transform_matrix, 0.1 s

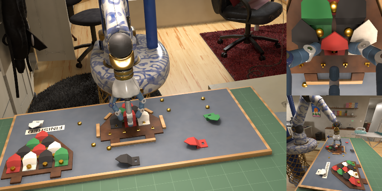R 500 -9 49, 3 1 -100, 51 86 2, 46, tips 0 -31 147, 28 16 147, -25 15 146. Base. Camera 1541 -43 707, -87 7 -49, 12 99 -8
matrix: -0.861 0.508 0.029 0.500 0.508 0.861 0.010 -0.009 -0.019 0.023 -1.000 0.049; gripper: 0.046; thumb: 0.000 -0.031 0.147; index: 0.028 0.016 0.147; middle: -0.025 0.015 0.146
base: 0.000 0.000 0.000

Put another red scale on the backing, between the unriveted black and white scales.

matrix: -0.861 0.507 0.044 0.500 0.508 0.861 0.003 -0.009 -0.037 0.025 -0.999 0.048; gripper: 0.044; thumb: 0.000 -0.030 0.147; index: 0.026 0.014 0.146; middle: -0.025 0.014 0.146
